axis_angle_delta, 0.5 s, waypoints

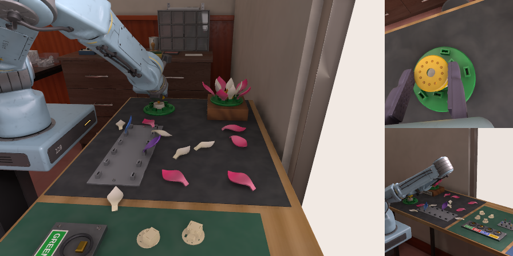R 455 170 64, 8 81 -58, 99 -10 -1, 44. Camera 609 -618 324, -6 90 -44, 100 7 0

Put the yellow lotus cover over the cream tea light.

position: 0.1 0.0 -2.5; gripper: 3.4
